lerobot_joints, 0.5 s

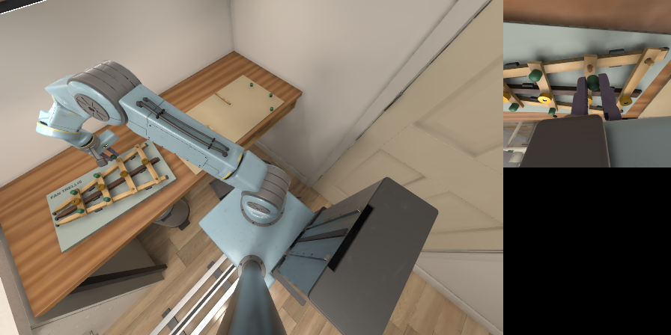R joints -21 53 13 73 -30 65 9, 620 292 959, 0 -1 -100, 15 -99 1, 16. Torso joints 579. Base. Camera -17 140 1546, 30 -32 -90, -72 -69 0
{"j1.pos": -21.0, "j2.pos": 53.1, "j3.pos": 12.6, "j4.pos": 72.7, "j5.pos": -30.2, "j6.pos": 65.4, "j7.pos": 9.0, "grip.pos": 22, "t1.pos": 579.5, "forward.pos": 0.0, "left.pos": 0.0, "turn_left.pos": 0.0}

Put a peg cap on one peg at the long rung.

{"j1.pos": -21.2, "j2.pos": 53.5, "j3.pos": 12.5, "j4.pos": 72.0, "j5.pos": -30.2, "j6.pos": 65.6, "j7.pos": 9.0, "grip.pos": 1, "t1.pos": 579.5, "forward.pos": 0.0, "left.pos": 0.1, "turn_left.pos": 0.0}
